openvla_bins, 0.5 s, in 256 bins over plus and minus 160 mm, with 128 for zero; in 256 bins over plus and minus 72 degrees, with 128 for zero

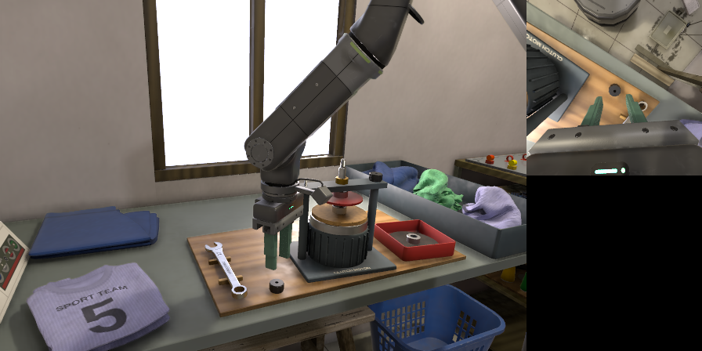R 28 156 691, -1 96 28, -53 23 -82, 42. Base. Camera 423, 2 -96 -28

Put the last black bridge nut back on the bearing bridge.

126 147 133 128 112 123 97 128 128 128
